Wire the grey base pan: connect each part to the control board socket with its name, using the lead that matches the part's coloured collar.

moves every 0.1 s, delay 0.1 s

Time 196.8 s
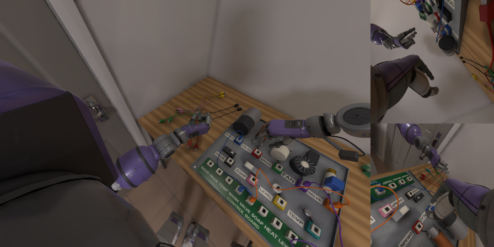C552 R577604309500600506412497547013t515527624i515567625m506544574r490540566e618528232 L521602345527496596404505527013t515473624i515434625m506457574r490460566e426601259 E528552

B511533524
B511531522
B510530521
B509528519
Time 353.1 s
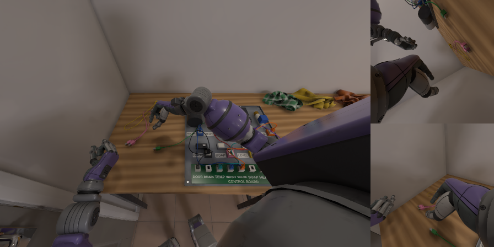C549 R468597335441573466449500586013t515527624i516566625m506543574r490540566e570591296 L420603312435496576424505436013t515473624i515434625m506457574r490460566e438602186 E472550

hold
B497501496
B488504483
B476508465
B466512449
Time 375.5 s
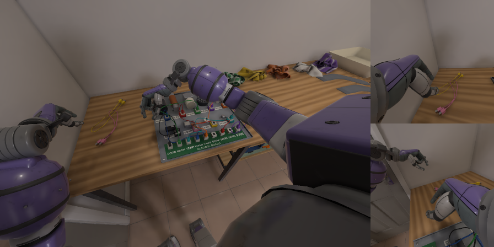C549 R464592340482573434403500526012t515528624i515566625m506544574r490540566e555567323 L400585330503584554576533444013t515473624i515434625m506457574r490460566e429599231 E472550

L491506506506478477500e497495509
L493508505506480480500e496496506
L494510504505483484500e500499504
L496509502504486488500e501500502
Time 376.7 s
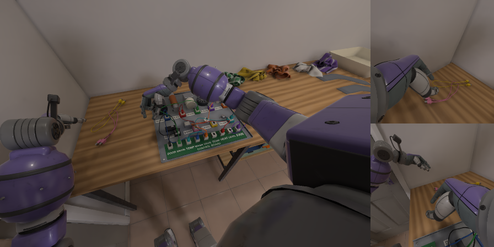C549 R464592340482573434403500526012t515528624i515566625m506544574r490540566e555567323 L396590333511573567599500484013t515473624i515434625m506457574r490460566e427597235 E472550

B536506483
B548508477
B558509473
B562509470
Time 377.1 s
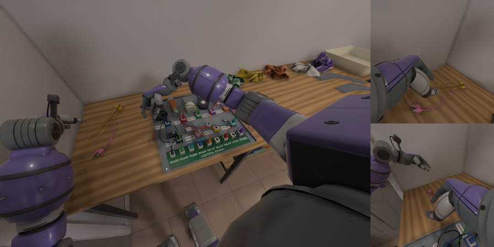C549 R464592340482573434404500526012t515528624i515566625m506544574r490540566e556567321 L396590333511573567599500484013t515473624i515434625m506457574r490460566e429597232 E472550

B561509470
B557508472
B548507477
B536506483
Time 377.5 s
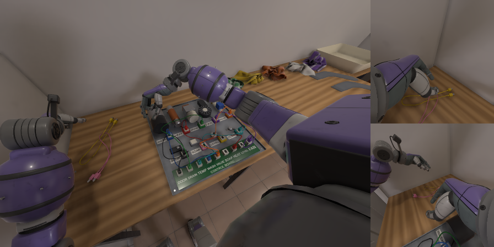C549 R464593340482573434404500526012t515528624i515566625m506544574r490540566e556567321 L397590333511573567599500484013t515473624i515434625m506457574r490460566e429597231 E472550

B522504489
hold
hold
hold
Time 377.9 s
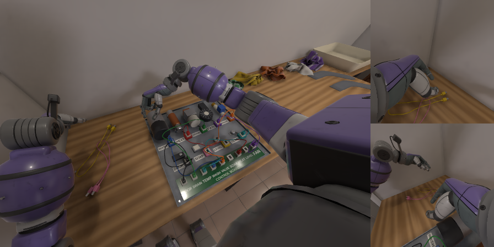C549 R464593340482573434403500526012t515528624i515566625m506544574r490540566e555567322 L397590333511573567599500484013t515473624i515434625m506457574r490460566e428597234 E472550

hold
hold
hold
hold
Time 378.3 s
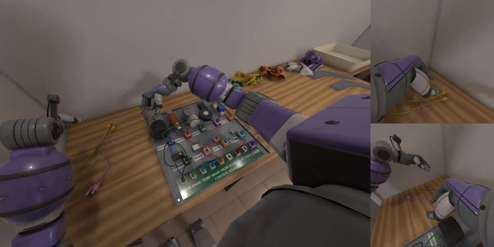C549 R464592340482573434403500526012t515528624i515566625m506544574r490540566e555567323 L396590333511573567599500484013t515473624i515434625m506457574r490460566e427597234 E472550

hold
L498508504
L495518510
L493528515500499500500
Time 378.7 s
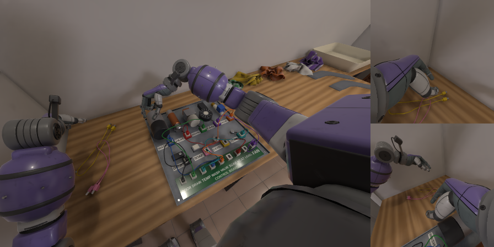C549 R464592340482573434403500526012t515528624i515566625m506544574r490540566e555567323 L396592334511573567599500484013t515473624i515434625m506457574r490460566e427597235 E472550

L492533518e503500503
L491539521500499500500e494497502
L490543522e494495505
L490547522500499500500e499496509
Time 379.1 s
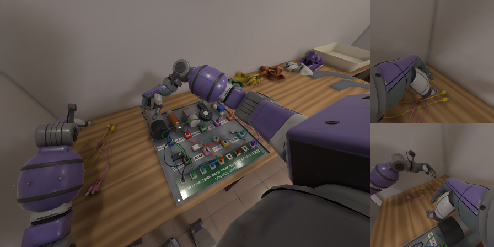C549 R464592340482573434403500526012t515528624i515566625m506544574r490540566e555567323 L392606342510573567599500485013t515473624i515434625m506457574r490460566e428597236 E472550

L493546522e497494511
L495543519e497494512
L496536514e497493511
L499528510501499500500e497493509
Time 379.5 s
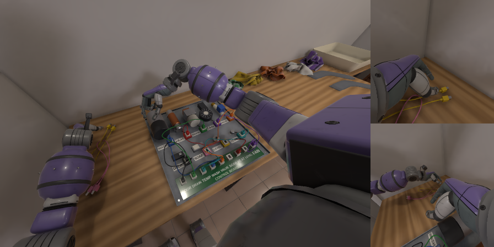C549 R464592340482573434403500526012t515528624i515566625m506544574r490540566e555567323 L389625350510573567599500486013t515473624i515434625m506457574r490460566e426595240 E472550

L499520507
L499511503
hold
L500500500
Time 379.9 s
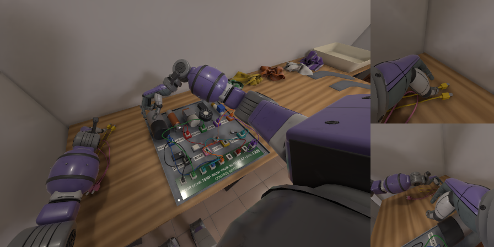C549 R464593340482573434403500526012t515528624i515566625m506544574r490540566e555567323 L389632353509573568599500486013t515473624i515434625m506457574r490460566e426593243 E472550

hold
L500501501
L500505510499496500500
L501510519499492500500
L503513521500492500500
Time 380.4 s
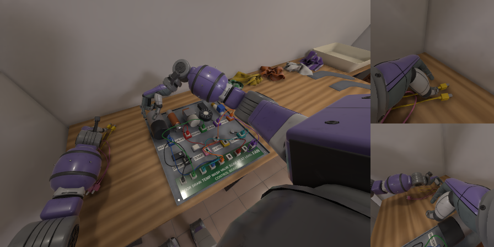C549 R464592340482573434403500526012t515528624i515566625m506544574r490540566e555567323 L389634356507573568599500490013t515473624i515434625m506457574r490460566e427592246 E472550

L503514517500494501500
L501512511
L501510507t500499500i500503500
L502506503t500497500i500505500
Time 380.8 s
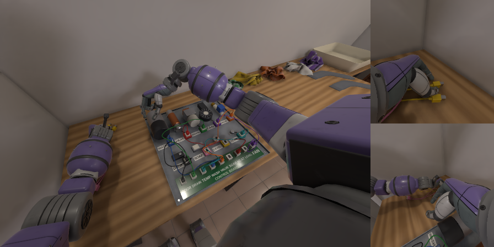C549 R464592340482573434403500526012t515528624i515566625m506544574r490540566e555567323 L389639362502573568600501497012t515472624i515434625m506457574r490460566e433587257 E472550

L504502501t500497500
Lt500497500i501505500
Lt500497500i501505500
Lt499498501i501505500
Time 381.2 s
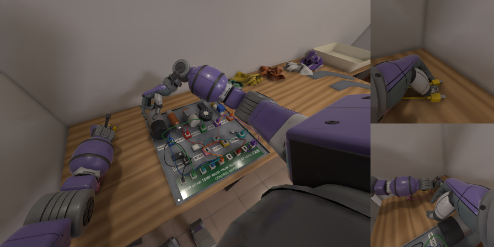C549 R464592340482573434403500526012t515528624i515566625m506544574r490540566e555567323 L390640362502573568600501497005t516468624i516439626m506457574r490460566e434586259 E472550

L500500500t499497501i500505500
Lt499499500i500504499
L500497499t500495498i501508497m500500498r500500498
L500494496t500490496i502512495m500500497r500500497
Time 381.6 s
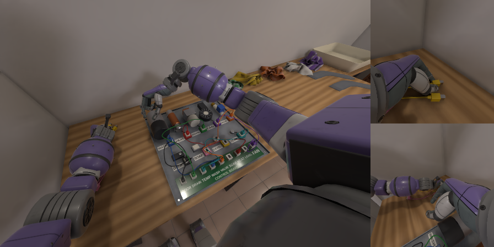C549 R464592340482573434403500526012t515528624i515566625m506544574r490540566e555567323 L391640362502573568600501497004t516467625i516441626m506457574r490460566e434586259 E472550

L499493489t500493497i501506497m500500497
L499494481500501500500t500496498i500502499m500500497r500500497
L498497471500502500500t500495499m500500497r500500497
L499498465500503500500t501496499m500500497e489520458
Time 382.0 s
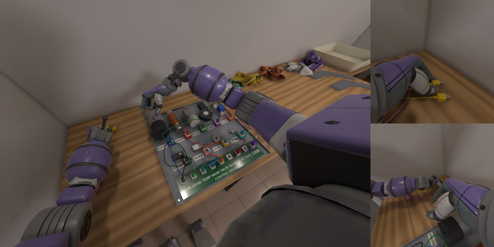C549 R464592340482573434403500526012t515528624i515566625m506544574r490540566e555567323 L390637356502573568600500496003t515467624i516442625m507456570r490460562e432590252 E472550

L499500462500503500500t501495499i501505499m500500497r500499498
L500500462500503499500t501494498i501506498m500500497r500499498
L500501466500503499500t501493498i501507498m500500497r500499498
L500502472500503500500t501492498i501508497m500500497r500499498
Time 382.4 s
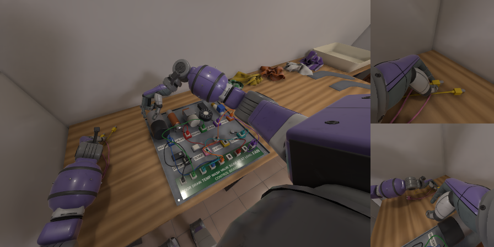C549 R464592340482573434403500526012t515528624i515566625m506544574r490540566e555567323 L390637341505574568600500492003t516467624i516442625m507456567r490459559e429598235 E472550

L499504479t500493498r500499498
L499505486500501500500t500497500i501505499m500499498
L499506493t500497499m500499500r499500500
L500506498m500500501r500500501
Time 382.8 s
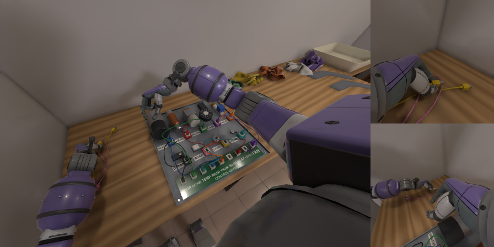C549 R464592340482573434403500526012t515528624i515566625m506544574r490540566e555567323 L390638333507574567599500490004t515468624i516442625m507456564r490458557e427600224 E472550

L500503500m500500502
hold
hold
hold
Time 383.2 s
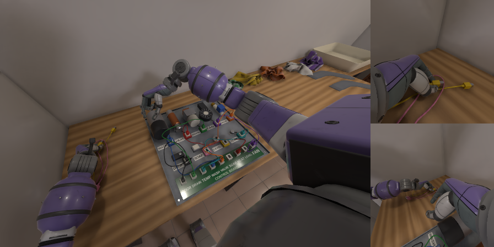C549 R464592340482573434403500526012t515528624i515566625m506544574r490540566e555567323 L390639332507574567599500490004t516468624i516442626m507456566r490458558e427600224 E472550

Lt500495499m500500501r500501501
hold
hold
hold
Lt500497500i500503499m500501501r500500502
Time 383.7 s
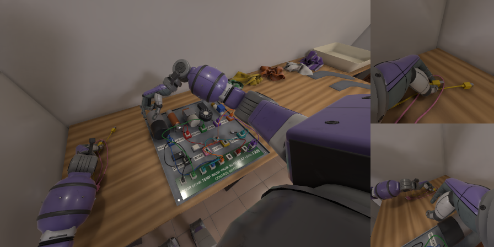C549 R464592340482573434403500526012t515528624i515566625m506544574r490540566e555567323 L390639332507574567599500490004t516468624i516442626m507456567r490459559e427600224 E472550

Lt500501500i500497499m500502504r500501504
Lt499504500i499492500m499499504r500501506
Lt499505500i499492500m499499504r500501505
Lt499506500m500499503
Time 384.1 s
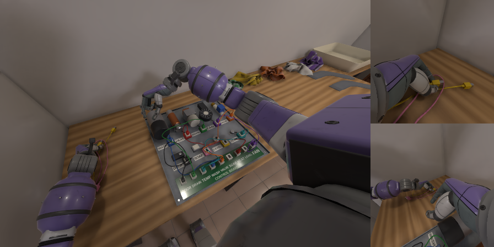C549 R464592340482573434403500526012t515528624i515566625m506544574r490540566e555567323 L390639332507574567599500490005t516468624i516439625m507457570r490460563e427600224 E472550

Lt499505501m500500502
Lt499505501
Lm500501501
hold
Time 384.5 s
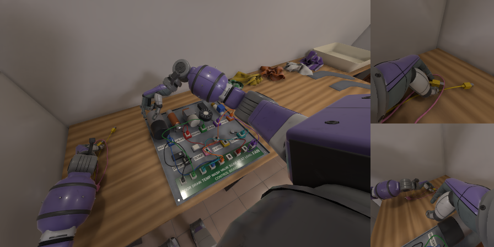C549 R464592340482573434403500526012t515528624i515566625m506544574r490540566e555567323 L390639332507574567599500490013t515472624i515434625m506456573r490460566e427600224 E472550

L500500500m500501501
L500494500
L500487501e494498498
L501477506t500499500e492496503
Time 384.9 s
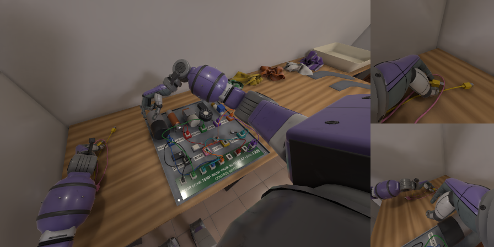C549 R464593340482573434403500526012t515528624i515566625m506544574r490540566e555567323 L390639332507574567599500490015t515474625i515434625m506457574r490460566e427600224 E472550

L502469513
R495502497 L501461519t500498500
R489506492 L500456523500499500500
R481510485 L497450522500497500500
